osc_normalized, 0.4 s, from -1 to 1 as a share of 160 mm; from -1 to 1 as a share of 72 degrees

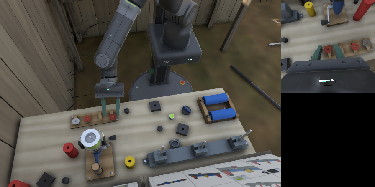R 483 -378 47, 64 -6 -77, -9 -100 0, 42. Camera 868 -321 750, -55 9 -83, 14 99 1

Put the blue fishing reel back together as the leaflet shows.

[0.005, 0.008, -0.042, 0.000, 0.000, 0.000, 0.23]
